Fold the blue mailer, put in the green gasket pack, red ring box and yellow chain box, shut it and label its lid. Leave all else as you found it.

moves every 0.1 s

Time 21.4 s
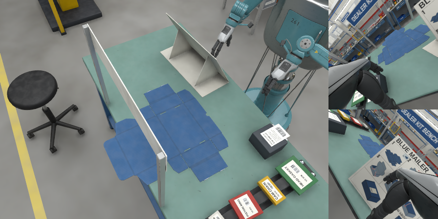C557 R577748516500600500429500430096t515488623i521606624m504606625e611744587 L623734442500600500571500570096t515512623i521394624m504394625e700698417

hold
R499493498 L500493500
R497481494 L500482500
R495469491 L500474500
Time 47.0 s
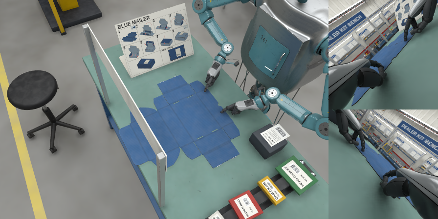C557 R562787485479594473440466428000t532578594i529611621m505540564e551716571 L590787436467594494592534517000t533422595i529389621m506460564e670731384

R500501501 L500501500
R495490501 L499489497500501498500i500507502
R487479501503498499500 L496477490500502497500
R468480499505495498500i499497500 L486479472499505495500i500501500
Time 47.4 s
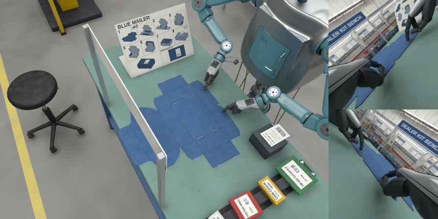C557 R561784486479594474440467427000t532578594i529604624m505540564e550713573 L590784435468595495593533516000t533422595i529395623m506460564e670729382

R450488497507492497500i500505498e484461506 L477489455499508493500i500496499e492463470
R440494496507491496500i500507498e483461502 L472496445500510493500i500495498e491459470
R438496497507491496500e485464496 L472497444500510493500e490460475
R438496498507491496500 L473496445500510493500i500498499
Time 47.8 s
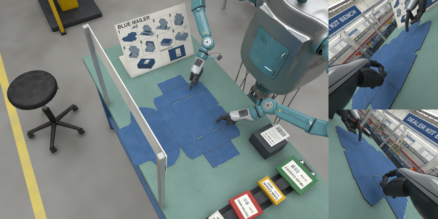C557 R537780485487598483449478417000t532578594i528609622m505540564e543697574 L579780413478597497597523503000t533422595i529391621m506460564e666713370

R438496497507490496500i500501499 L472496445500510492500
R439497496507490495500 L472497446500510492500
R441496496507491496500 L473496449501510493500
R458495497505494498500 L481496463501507496500
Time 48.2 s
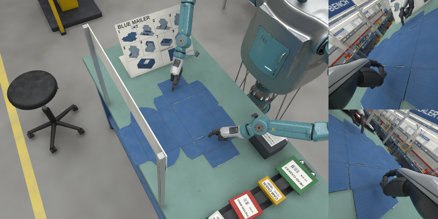C557 R511779484495600491461490408000t532578594i528610621m505540564e536683561 L567779391488599500599512488000t532422595i529390621m506460564e656698365

R476497499503497499500 L489496478500503498500
R487500500502499499500 L495499489500502498500
R488500500502499499500 L495499490500502498500
R488500499502498499500 L494500490500502498500e481482501
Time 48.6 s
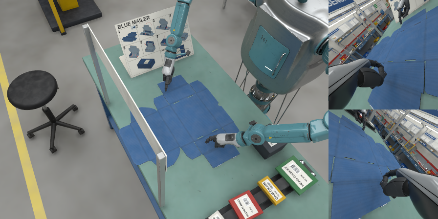C557 R503778484497600495464494407000t532578594i528610621m505540564e534679552 L564778383491600500598509483000t532422595i529390621m506460564e649691365

R488499499 L494500491500502498500
R488499499501498500500 L495500491500503498500
R487499499501498500500e500501490 L493499487499501499500e476481507
R487500500502498499500e500504492 L492499484498500499500e498504501
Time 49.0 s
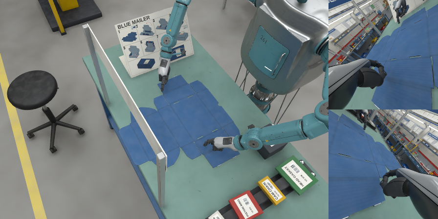C557 R497777484498600496467496406000t532578594i528610621m505540564e534678547 L561777378493600500598507481000t532422595i529390621m506460564e639681367

R487502499502498499500 L492500483499503497500e513527498
R487506499502498499500 L489499475500506496500e509534502
R485509498502498499500 L485499468501507496500
R487509497501498499500 L486504473501506497500
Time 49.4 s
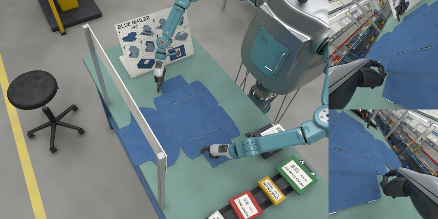C557 R492779483499600499470499405000t532578594i528610621m505540564e534681542 L556777368498600500597502475000t532422595i529390621m506460564e641693368

R494510496e501515493 L491514485500504498500
R500507494501499500500e501510497 L494515495
R503503493 L495509503
R504499492 L495502507
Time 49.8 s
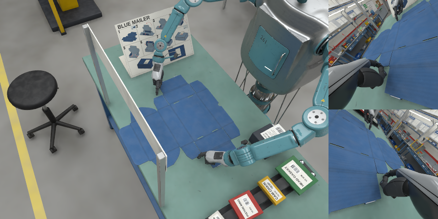C557 R491782481500600500472500404000t532578594i528610621m505540564e534686540 L553782365500600500596500471000t532422595i529390621m506460564e636700372

R504496493 L495500509
R503492493i501500500 L495497509
R504487492e499491502 L496492508
R506483488 L496486509
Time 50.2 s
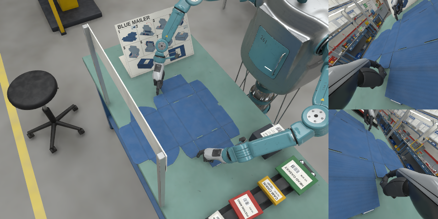C557 R491780479500600501471501404000t532578594i526605623m505540564e534683539 L552781367500600500596500472000t532422595i526396623m506460564e635698371

R508480484i504507498 L494481512i504494498
R512480477 L490479518i504493498
R515483471i506514496 L484478524i505492498e488480501
R520488464i507520494 L480482532i506486496
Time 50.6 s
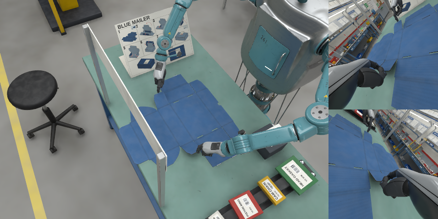C557 R493771474498600500469500405000t532578594i522593625m505540564e534674536 L549773371499600499596500473000t532422595i523404625m506460564e634691370

R525497459 L477489541i510479494
R529511456501497497500i513530492 L477502546i509473493
R529530458i516534492 L477521548i512471494
R490505501501501499500i512523492 L497506486500499499500i510480492
